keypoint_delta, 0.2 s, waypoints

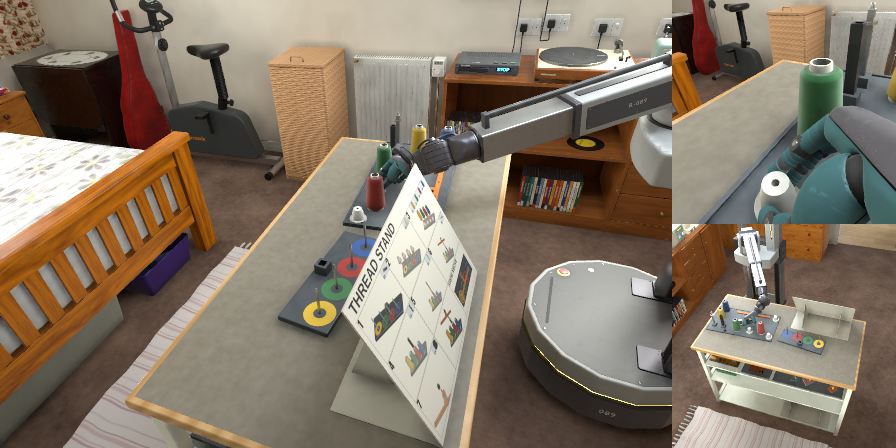R 75 668 1103, -67 74 4, 6 1 100, 24, tips 15 27 122, 24 65 123, 6 67 122, -9 30 75, -18 32 66. Base. Camera 703, -5 59 81, 100 8 0

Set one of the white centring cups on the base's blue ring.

R500486500502501515500500485t502516495i499491498m500493498r500499496l502500496
